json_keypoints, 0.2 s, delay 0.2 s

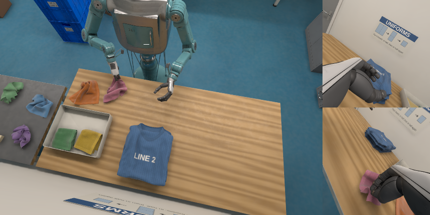R 368 -125 859, 0 0 -100, 94 35 0, 0, tips 16 46 121, 22 52 124, 4 57 124. L 523 212 995, 60 -76 -25, -79 -62 0, 36, tips 15 -22 125, 21 -72 126, 4 -73 125. Base. Camera 980 336 1982, -36 -8 -93, -20 98 -1
{"right": {"points": [369.0, -125.0, 979.2, 359.1, -128.8, 859.2, 377.9, -121.9, 859.1], "thumb": [15.7, 45.7, 121.3], "index": [22.3, 52.1, 123.7], "middle": [4.4, 56.9, 124.1]}, "left": {"points": [450.5, 302.9, 1024.9, 500.7, 194.3, 995.4, 544.5, 228.9, 995.4], "thumb": [15.1, -21.5, 124.6], "index": [20.7, -72.2, 125.8], "middle": [4.0, -72.5, 125.4]}, "base": [0.0, 0.0, 0.000]}

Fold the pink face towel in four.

{"right": {"points": [370.2, -125.0, 982.3, 360.1, -128.7, 862.4, 379.0, -121.9, 862.3], "thumb": [18.5, 66.4, 111.6], "index": [20.0, 37.9, 117.8], "middle": [4.4, 49.0, 121.2]}, "left": {"points": [450.5, 302.9, 1024.9, 500.5, 194.2, 995.3, 544.5, 228.9, 995.3], "thumb": [15.2, -21.3, 124.6], "index": [20.6, -72.4, 125.8], "middle": [4.0, -72.3, 125.7]}}
